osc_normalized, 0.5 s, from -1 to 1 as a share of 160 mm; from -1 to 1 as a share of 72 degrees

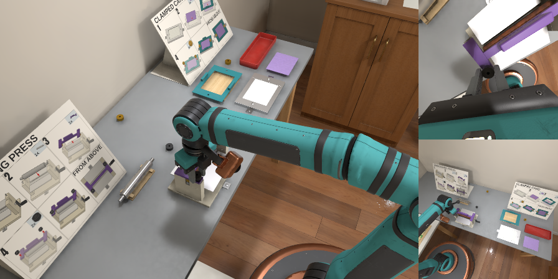R 504 -30 927, 0 0 -100, -36 -93 0, 27. Camera 176 519 1795, 31 -59 -75, -89 -46 -1

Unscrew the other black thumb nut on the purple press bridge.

[0.000, 0.001, 0.000, 0.000, 0.000, 0.009, 0.38]
